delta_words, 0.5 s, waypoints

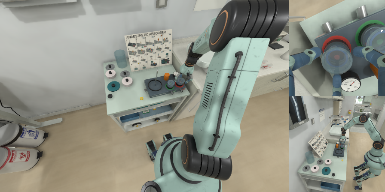R 293 585 506, -1 100 -1, -79 0 61, 65, tips 0 -40 147, 36 21 147, -35 20 146. Base. Head -20 59. Camera 681, 0 86 52, 100 0 0

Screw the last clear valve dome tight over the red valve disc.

R down 6 ccw 65 close 7t500505500i495497500m504497500
